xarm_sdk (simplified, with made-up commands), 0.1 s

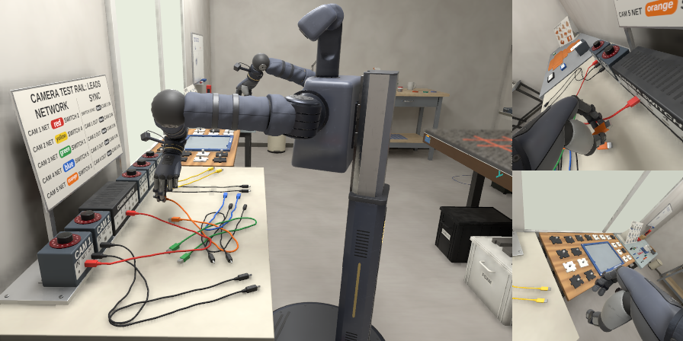R 497 -360 298, 4 6 -100, 82 -58 0, 33, tips 15 22 125, 24 71 125, 6 71 125, -10 40 66, -21 39 60. L 498 258 89, 7 2 -100, 31 -95 0, 9, tips 15 -35 124, 24 -59 125, 6 -60 125, -10 -41 57, -21 -40 52. Base. Camera -194 1179 544, 35 -88 -31, -93 -38 1
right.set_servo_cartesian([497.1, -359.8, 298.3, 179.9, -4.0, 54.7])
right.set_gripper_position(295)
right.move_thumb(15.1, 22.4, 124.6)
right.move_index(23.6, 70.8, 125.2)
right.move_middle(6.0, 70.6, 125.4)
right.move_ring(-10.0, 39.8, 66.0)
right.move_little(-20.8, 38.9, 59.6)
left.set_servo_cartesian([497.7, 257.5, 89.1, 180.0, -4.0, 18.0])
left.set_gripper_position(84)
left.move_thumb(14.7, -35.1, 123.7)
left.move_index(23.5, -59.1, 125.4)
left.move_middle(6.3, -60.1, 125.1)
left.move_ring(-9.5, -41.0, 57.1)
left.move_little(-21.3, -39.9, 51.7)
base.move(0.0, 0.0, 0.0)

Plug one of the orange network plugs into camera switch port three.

right.set_servo_cartesian([497.1, -358.9, 298.6, 180.0, -4.0, 54.7])
right.move_thumb(15.2, 22.5, 124.6)
right.move_index(23.6, 69.9, 125.2)
right.move_middle(5.9, 70.8, 125.4)
right.move_ring(-10.1, 39.9, 66.7)
right.move_little(-20.6, 39.1, 59.5)
left.set_servo_cartesian([518.9, 259.8, 76.1, 179.9, -4.1, 21.7])
left.set_gripper_position(0)
left.move_thumb(16.7, -48.7, 119.2)
left.move_index(22.6, -51.7, 122.9)
left.move_middle(5.6, -52.6, 122.0)
left.move_ring(-10.0, -41.4, 56.5)
left.move_little(-21.0, -40.4, 51.3)
base.move(0.1, 0.0, 0.0)
